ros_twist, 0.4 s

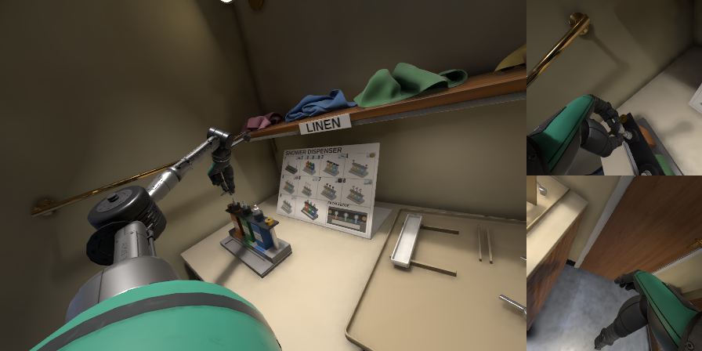R 448 -217 93, 0 0 -100, 100 1 0, 96, tips 15 -12 123, 21 106 124, 4 106 125, -13 107 122, -28 104 102. L 291 811 221, 1 -1 -100, 21 -98 1, 17, tips 15 -31 124, 24 -63 125, 5 -63 125, -10 -43 56, -22 -42 51. Base. Head 67 9. Camera 176 85 440, 32 91 -27, 88 -39 -27

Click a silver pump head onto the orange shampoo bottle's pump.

right_twist: {linear: {x: 0.000, y: 0.000, z: 0.000}, angular: {x: 0.00, y: 0.00, z: 0.00}}
right_gripper: {position: 0.096}
right_thumb: {thumb_x: 0.000, thumb_y: 0.000, thumb_z: 0.000}
right_index: {index_x: 0.000, index_y: 0.000, index_z: 0.000}
right_middle: {middle_x: 0.000, middle_y: 0.000, middle_z: 0.000}
right_ring: {ring_x: 0.000, ring_y: 0.000, ring_z: 0.000}
right_little: {little_x: 0.000, little_y: 0.000, little_z: 0.000}
left_twist: {linear: {x: -0.002, y: -0.008, z: -0.010}, angular: {x: 0.00, y: 0.00, z: -0.11}}
left_gripper: {position: 0.002}
left_thumb: {thumb_x: 0.000, thumb_y: 0.000, thumb_z: 0.000}
left_index: {index_x: 0.000, index_y: 0.000, index_z: 0.000}
left_middle: {middle_x: 0.000, middle_y: 0.000, middle_z: 0.000}
left_ring: {ring_x: 0.000, ring_y: 0.000, ring_z: 0.000}
left_little: {little_x: 0.000, little_y: 0.000, little_z: 0.000}
cmd_vel: {linear: {x: 0.000, y: 0.000}, angular: {z: 0.000}}
head: {pan: 0.00, tilt: 0.00}
